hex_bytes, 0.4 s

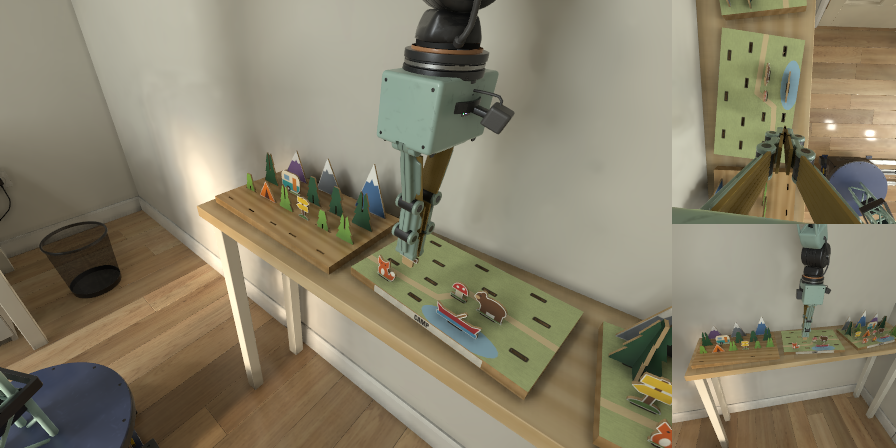R 115 301 420, -2 100 1, -75 -1 -66, 3. Camera 1184, 0 54 84, 100 0 0

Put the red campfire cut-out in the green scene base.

8BF7E4960800800800FFF
